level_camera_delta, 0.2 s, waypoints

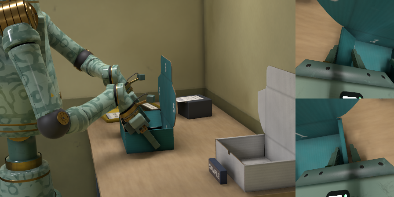R 0 500 1586, 56 82 2, 17 -9 -98, 32. L -30 468 1808, 56 82 8, 14 1 -99, 44. Base. Camera 1377, -1 21 98, 100 5 0

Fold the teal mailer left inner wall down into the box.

R501506500501500498500 L502510505514500502497 B500500500
